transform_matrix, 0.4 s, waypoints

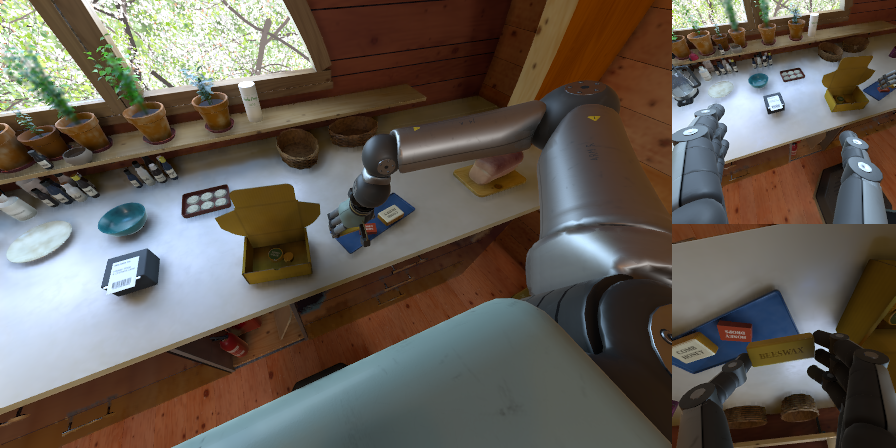R 509 -219 115, 37 2 -93, 5 100 4, 70, tips 0 -46 145, 23 40 147, 0 42 147, -23 35 147. L 241 471 428, 82 -24 -52, -33 -94 -9, 126, tips 0 76 145, 23 -74 147, 0 -74 147, -23 -74 147. Base. Head -21 51. Camera 122 -27 658, 58 -23 -78, -36 -93 0
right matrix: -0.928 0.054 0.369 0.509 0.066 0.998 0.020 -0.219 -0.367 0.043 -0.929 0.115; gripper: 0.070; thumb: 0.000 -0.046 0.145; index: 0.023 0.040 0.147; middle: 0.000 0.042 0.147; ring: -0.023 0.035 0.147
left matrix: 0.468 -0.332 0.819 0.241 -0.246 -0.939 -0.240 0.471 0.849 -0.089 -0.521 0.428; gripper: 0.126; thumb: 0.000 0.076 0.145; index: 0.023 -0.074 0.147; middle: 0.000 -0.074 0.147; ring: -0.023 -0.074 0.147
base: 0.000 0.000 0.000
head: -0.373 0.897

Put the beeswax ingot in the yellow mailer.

right matrix: -0.951 0.252 0.179 0.507 0.256 0.967 -0.003 -0.055 -0.174 0.043 -0.984 0.114; gripper: 0.055; thumb: 0.000 -0.037 0.145; index: 0.023 0.033 0.147; middle: 0.000 0.035 0.146; ring: -0.023 0.035 0.146
left matrix: 0.468 -0.332 0.819 0.241 -0.244 -0.939 -0.241 0.472 0.849 -0.087 -0.520 0.427
